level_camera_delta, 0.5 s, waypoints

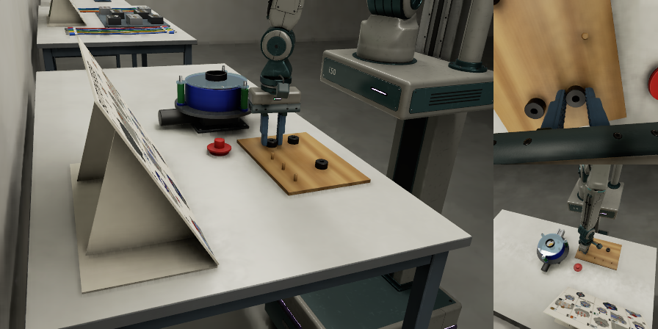R 77 407 1018, 1 100 1, -98 1 -20, 25. Base. Camera 431, 2 42 91, 100 -4 0

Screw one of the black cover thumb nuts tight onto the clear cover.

R496453506500468500475 B500500500
